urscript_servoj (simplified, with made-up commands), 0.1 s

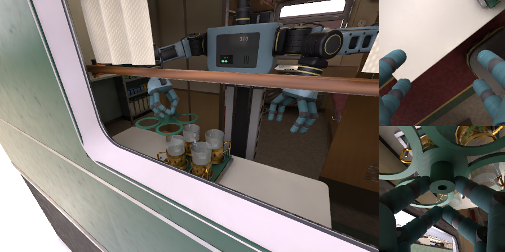R joints 70 48 -68 104 -94 71 75, 513 -97 924, 19 46 -87, -92 38 0, 18, tips 19 -17 131, 19 18 131, -19 6 128, -19 -5 128. L joints 94 86 -94 132 -92 74 -83, 399 272 915, 21 -17 -96, -63 -78 0, 74, tips 19 45 131, 19 -45 131, -19 -45 131, -19 45 131. Torso joints 644. Base. Camera 961 294 1154, -74 -50 -44, -54 84 -5
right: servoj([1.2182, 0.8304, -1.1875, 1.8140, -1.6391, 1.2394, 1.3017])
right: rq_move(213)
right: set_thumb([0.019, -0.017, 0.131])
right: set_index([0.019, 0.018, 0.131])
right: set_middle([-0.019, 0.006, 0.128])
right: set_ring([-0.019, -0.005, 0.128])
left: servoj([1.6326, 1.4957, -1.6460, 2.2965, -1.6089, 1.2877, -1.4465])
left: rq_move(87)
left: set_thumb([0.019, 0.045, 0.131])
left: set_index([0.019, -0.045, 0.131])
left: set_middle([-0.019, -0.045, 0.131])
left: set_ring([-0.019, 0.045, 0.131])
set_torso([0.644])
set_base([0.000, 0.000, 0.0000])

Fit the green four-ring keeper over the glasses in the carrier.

right: servoj([1.2544, 0.6136, -1.2372, 1.7392, -1.7417, 1.2353, 1.4472])
right: rq_move(247)
right: set_thumb([0.019, -0.004, 0.126])
right: set_index([0.019, 0.000, 0.124])
right: set_middle([-0.019, -0.003, 0.124])
right: set_ring([-0.019, 0.004, 0.124])
left: servoj([1.6324, 1.4968, -1.6461, 2.2958, -1.6081, 1.2864, -1.4484])
set_base([0.000, 0.000, -0.0001])
